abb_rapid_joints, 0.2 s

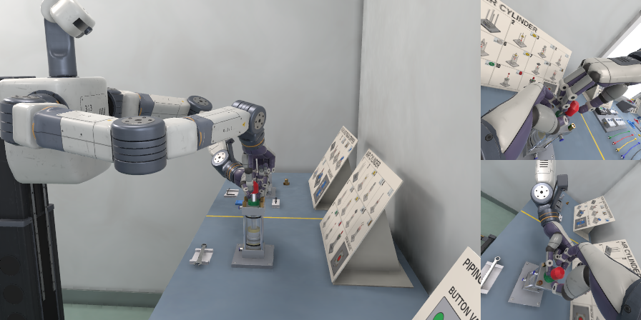R joints 84 28 -83 89 97 -60 -20, 560 1 210, 0 -1 -100, 21 98 -1, 34, tips 15 22 124, 23 71 126, 6 72 125, -10 40 66, -21 39 60. L joints 81 45 -112 106 126 17 33, 561 12 179, 0 -95 -31, -100 0 0, 2, tips 17 -35 124, 17 -59 125, 7 -45 62, -10 -43 56, -22 -42 51. Torso joints 711. Base. Camera 644 -1139 517, -10 97 -20, 99 10 -1
T_ROB_R: MoveAbsJ [84.4,28.4,-82.9,89.1,97.0,-60.1,-20.4], vmax, fine, tool0;
T_ROB_R: g_MoveTo 34.2;
T_ROB_R: Set_thumb [14.8,22.3,124.2];
T_ROB_R: Set_index [23.3,71.3,125.5];
T_ROB_R: Set_middle [6.1,71.6,125.3];
T_ROB_R: Set_ring [-9.7,39.9,66.0];
T_ROB_R: Set_little [-21.0,39.3,59.9];
T_ROB_L: MoveAbsJ [81.4,45.4,-112.3,105.9,126.0,16.5,33.0], vmax, fine, tool0;
T_ROB_L: g_MoveTo 1.8;
T_ROB_L: Set_thumb [16.6,-34.9,124.3];
T_ROB_L: Set_index [16.6,-58.6,125.3];
T_ROB_L: Set_middle [6.7,-44.8,62.1];
T_ROB_L: Set_ring [-10.3,-42.8,56.2];
T_ROB_L: Set_little [-22.0,-42.2,50.8];
Set_torso [711.0];
Set_base [0.0,0.0,0.0];

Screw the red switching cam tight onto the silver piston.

T_ROB_R: MoveAbsJ [81.9,22.1,-77.8,75.6,110.1,-74.6,-54.5], vmax, fine, tool0;
T_ROB_R: Set_thumb [14.7,22.4,124.2];
T_ROB_R: Set_index [23.3,71.2,125.6];
T_ROB_R: Set_middle [6.1,72.5,125.5];
T_ROB_R: Set_ring [-9.8,40.0,66.2];
T_ROB_R: Set_little [-20.8,39.3,59.9];
T_ROB_L: MoveAbsJ [81.5,45.3,-112.5,106.0,126.2,16.7,32.8], vmax, fine, tool0;
T_ROB_L: g_MoveTo 0.0;
T_ROB_L: Set_thumb [20.5,-61.6,113.3];
T_ROB_L: Set_index [21.3,-31.7,112.6];
T_ROB_L: Set_middle [6.6,-44.9,62.2];
T_ROB_L: Set_ring [-10.5,-43.1,56.1];
T_ROB_L: Set_little [-21.6,-42.2,50.7];
